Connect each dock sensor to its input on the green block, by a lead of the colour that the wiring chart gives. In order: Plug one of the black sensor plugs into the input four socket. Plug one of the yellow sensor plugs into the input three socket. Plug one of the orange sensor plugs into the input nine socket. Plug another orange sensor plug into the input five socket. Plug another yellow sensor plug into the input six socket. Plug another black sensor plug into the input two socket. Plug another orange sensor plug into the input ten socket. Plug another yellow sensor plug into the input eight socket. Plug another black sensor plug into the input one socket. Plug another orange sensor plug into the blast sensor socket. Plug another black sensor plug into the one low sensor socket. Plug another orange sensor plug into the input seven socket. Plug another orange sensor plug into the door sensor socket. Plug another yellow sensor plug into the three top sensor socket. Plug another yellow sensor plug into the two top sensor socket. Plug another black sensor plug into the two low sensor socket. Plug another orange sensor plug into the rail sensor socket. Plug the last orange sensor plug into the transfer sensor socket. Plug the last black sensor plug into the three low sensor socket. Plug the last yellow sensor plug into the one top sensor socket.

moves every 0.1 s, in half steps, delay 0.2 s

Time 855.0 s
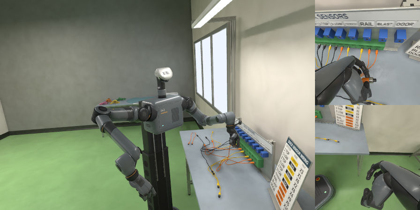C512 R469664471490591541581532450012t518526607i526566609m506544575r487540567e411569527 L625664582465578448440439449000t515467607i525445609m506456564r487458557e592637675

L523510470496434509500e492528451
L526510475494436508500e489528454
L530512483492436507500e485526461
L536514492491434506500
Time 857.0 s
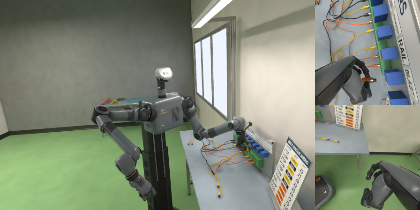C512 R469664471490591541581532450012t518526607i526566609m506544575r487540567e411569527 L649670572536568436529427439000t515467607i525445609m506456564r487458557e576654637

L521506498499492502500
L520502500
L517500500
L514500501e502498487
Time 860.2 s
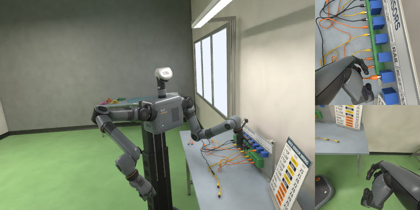C512 R469664471490591541581532450012t518526607i526566609m506544575r487540567e411569527 L649664574548561437517423439013t517474608i526433609m506456575r487460568e571656637

L415516513526556499500e490502563
L413530519526560495500e483500575
L413540522526562492500e481494586
L415546523524560488500e483486592
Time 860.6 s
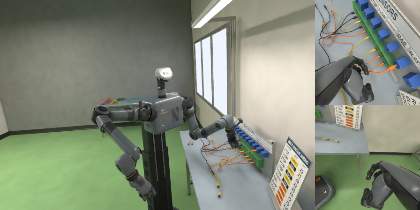C512 R469664471490591541581532450012t518526607i526566609m506544575r487540567e411569527 L631665576525572435490435425013t517474608i526434609m506456575r487460567e569657646

L416550525522560487500e486478598
L418554526520560483500e491468598
L421556525517560480500e496458598
L422560527514560478500e501452591
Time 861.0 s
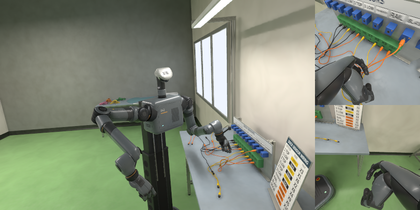C512 R469664471490591541581532450012t518526607i526566609m506544575r487540567e411569527 L612676581504582442450451428013t517474608i526434609m506456575r487460567e565654666

L425562523511558478500e507448580
L434564521507556478500e512450567
L447566517506550479500e514456551
L463566512502538484500e513470530
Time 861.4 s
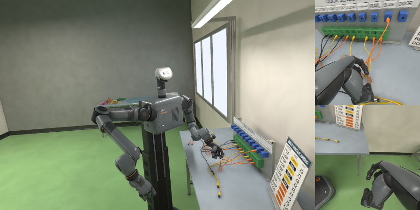C512 R469664472490591541581532450012t518526607i526566609m506544575r487540567e411569527 L594689587494588452417469454013t517474608i526434609m506456575r487460567e565644685

L477558508500526490500
L489534504499514494500
L496510502
L500502500
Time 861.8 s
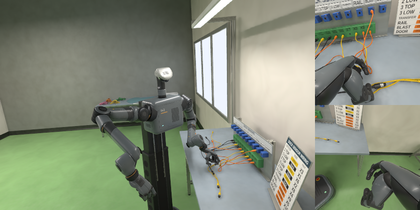C512 R469664471490591541581532450012t518526607i526566609m506544575r487540567e411569527 L587702590492589456405480478013t517474608i526434609m506456575r487460567e568637692

hold
L503494500
L502472501
L501448508500502500500
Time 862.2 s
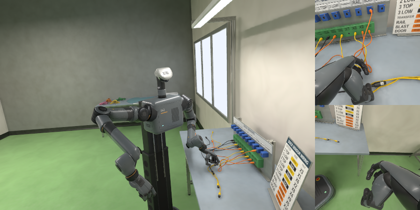C512 R469664471490591541581532450012t518526607i526566609m506544575r487540567e411569527 L586703590492589455404480478013t517474608i526434609m506456575r487460567e568637693

L499442532e508458536
L498448559500502500500e508432556
L500466580e499408567
L499486592500502500500e494392568
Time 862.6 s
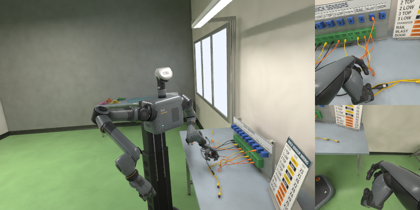C512 R469665471490591541581532450012t518526607i526566609m506544575r487540567e411569527 L587692594491589456404480479013t517474608i526434609m506456575r487460567e568632697

L499500594e488388559
L499512594500502500500e485392546
L498530586e481418531
L499546574500502500500
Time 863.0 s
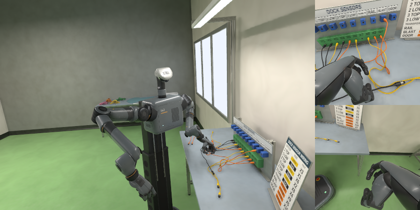C512 R469664472490591541581532450012t518526607i526566609m506544575r487540567e411569527 L586689614490589456404480481013t517474608i526434609m506456575r487460567e568610711

L500554553
L500554533
L501536516
Le503504500
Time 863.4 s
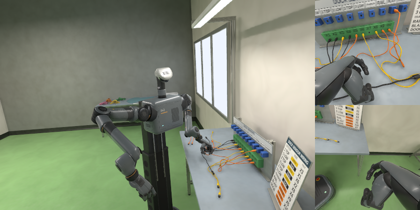C512 R469664471490591541581532450012t518526607i526566609m506544575r487540567e411569527 L586699628490589456404480482013t517474608i526434609m506456575r487460567e563599715

hold
hold
L497504488512502494500t500502500i500498501
L494508478524504491500
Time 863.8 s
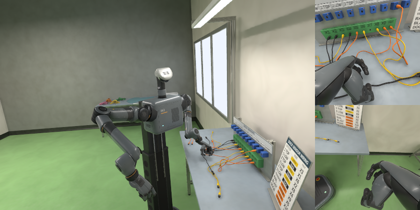C512 R469664471490591541581532450012t518526607i526566609m506544575r487540567e411569527 L586702629490589456404480482013t517474608i526434609m506456575r487460567e562601715

L493508472527504490500t500501500i500498500
L490508473529504492500
L492510474529506492500
L491512476526506492500
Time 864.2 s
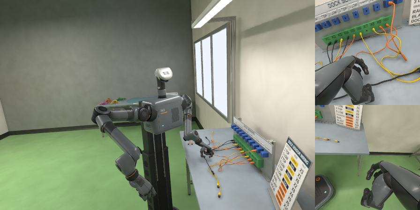C512 R469664471490591541581532450012t518526607i526566609m506544575r487540567e411569527 L585704625495596471402489482015t517475608i526432609m506456575r487460567e563610712

L494526485516502495500e500548473
L499536494
L503536500
L500526500
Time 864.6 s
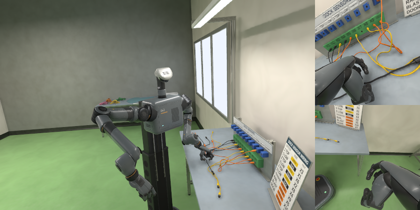C512 R469664471490591541581532450012t518526607i526566609m506544575r487540567e411569527 L583709622499599486401496484015t517475608i526432609m506456575r487460567e563623706

L500512500
hold
L499502502
hold
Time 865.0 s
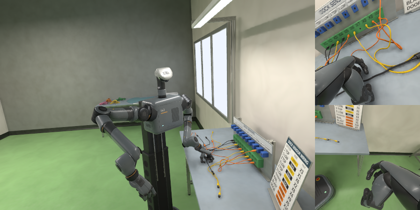C512 R469664471490591541581532450012t518526607i526566609m506544575r487540567e411569527 L584713622499599486401496484015t517475608i526432608m506456575r487460567e562625704

Lt500497500i500502501
Lt500495500i500504501
Li500505500
Li500505500
Li500505500
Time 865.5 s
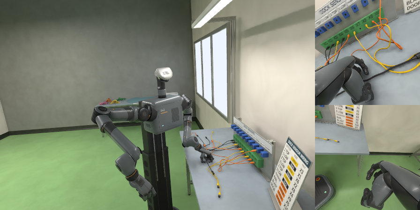C512 R469664471490591541581532450012t518526607i526566609m506544575r487540567e411569527 L584713622499599486401496484010t517472608i526435609m506456575r487460567e562625704

Lt500499500i500504500
Lt500498500i500504500
Lt500497500i500504500
Lt500497500i500504500
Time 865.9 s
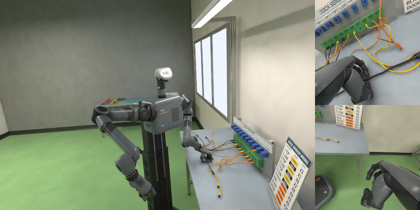C512 R469664471490591541581532450012t518526607i526566609m506544575r487540567e411569527 L583713622499599486401496484005t518470607i525440608m506456575r487460567e562625704

Lt500497500i500504500
Lt500496500i500504500
Li500504500
Lt500496500i500504500
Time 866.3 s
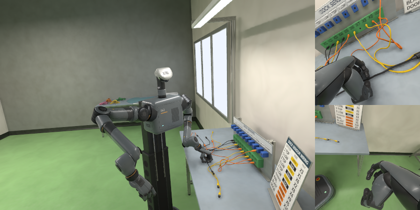C512 R469664471490591541581532450012t518526607i526566609m506544575r487540567e411569527 L583713622498599486401496484000t518466607i525446608m506456575r487460567e562625704

Li500504500
Lt500496500i500504499
Lt499496500i499504499
Lt500499499i500502499
